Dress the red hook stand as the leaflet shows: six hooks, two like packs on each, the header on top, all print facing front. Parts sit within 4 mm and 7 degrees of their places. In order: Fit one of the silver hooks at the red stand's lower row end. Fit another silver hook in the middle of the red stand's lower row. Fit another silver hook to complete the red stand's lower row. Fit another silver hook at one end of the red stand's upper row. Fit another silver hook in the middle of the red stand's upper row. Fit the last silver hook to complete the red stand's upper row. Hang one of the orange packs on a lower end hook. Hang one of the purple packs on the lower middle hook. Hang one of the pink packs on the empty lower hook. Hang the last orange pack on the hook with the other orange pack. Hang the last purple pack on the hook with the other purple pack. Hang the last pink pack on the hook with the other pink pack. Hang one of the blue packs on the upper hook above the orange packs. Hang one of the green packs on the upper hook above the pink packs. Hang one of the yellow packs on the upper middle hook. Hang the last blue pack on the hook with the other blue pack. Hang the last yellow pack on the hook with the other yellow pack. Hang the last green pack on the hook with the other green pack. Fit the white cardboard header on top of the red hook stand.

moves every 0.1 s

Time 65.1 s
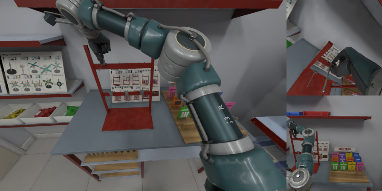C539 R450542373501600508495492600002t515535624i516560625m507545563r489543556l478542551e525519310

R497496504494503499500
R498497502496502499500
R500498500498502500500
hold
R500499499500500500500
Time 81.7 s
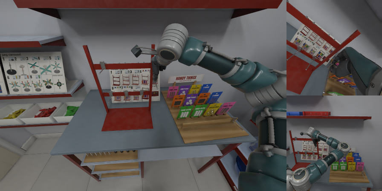C539 R515558361500598518494482598003t515534624i516559625m506545563r490543556l478542551e593540304

R450475504500501500500
R450475504500501500500
R449475504
R450475505500500500500e451480511
R450476508e451480507
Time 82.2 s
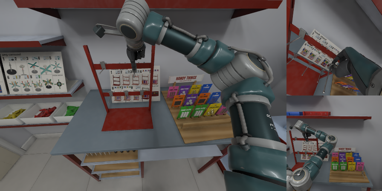C539 R489545364500599517496483598003t515534624i516559625m506545563r490543556l478542551e567530314

R453479512e452483504
R466487519
R480495523
R492501522
R497502517
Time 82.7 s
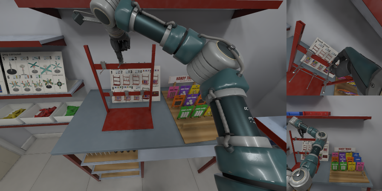C539 R474539374501599517496484599003t515534624i516559625m506545563r490543556l478542551e550525315

R499502509
hold
hold
hold
hold
